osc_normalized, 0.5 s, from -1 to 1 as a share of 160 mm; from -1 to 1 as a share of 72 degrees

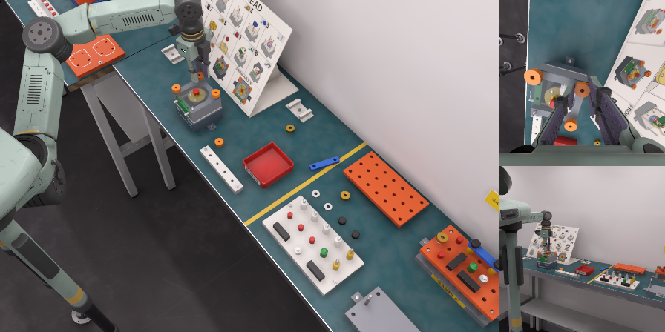R 770 -47 118, 0 0 -100, 100 -4 0, 23. Base. Camera 45 -779 1144, 44 34 -83, 58 -81 -3

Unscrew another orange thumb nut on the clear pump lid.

[0.000, 0.000, 0.000, 0.000, 0.000, 0.191, 0.76, 0.000, 0.000, 0.000]
